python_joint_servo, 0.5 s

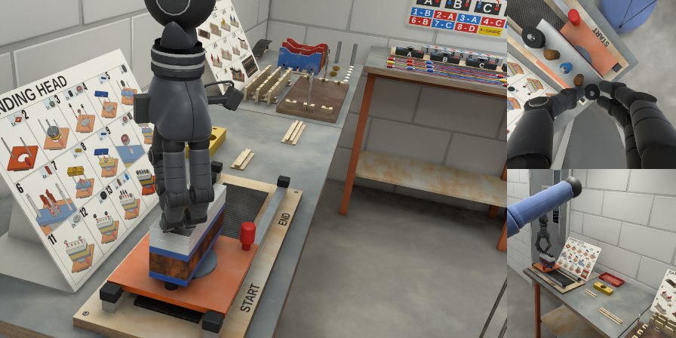R joints 118 9 -115 107 -62 20 60, 665 101 185, -1 0 -100, -60 80 0, 22, tips 0 -24 177, 15 21 178, -15 21 178. Torso joints 710. Base. Camera 494 626 521, 13 -89 -44, -98 -19 10
arm.servo_j([2.059, 0.156, -2.014, 1.875, -1.086, 0.356, 1.050])
arm.gripper.move(0.022)
arm.move_thumb(0.000, -0.024, 0.177)
arm.move_index(0.015, 0.021, 0.178)
arm.move_middle(-0.015, 0.021, 0.178)
torso.move(0.710)
base.move(0.000, 0.000, 0.000)

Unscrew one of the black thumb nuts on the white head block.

arm.servo_j([2.062, 0.153, -2.018, 1.875, -1.081, 0.359, 1.005])
arm.gripper.move(0.002)
arm.move_thumb(0.000, 0.006, 0.164)
arm.move_index(0.015, 0.000, 0.169)
arm.move_middle(-0.015, 0.001, 0.170)
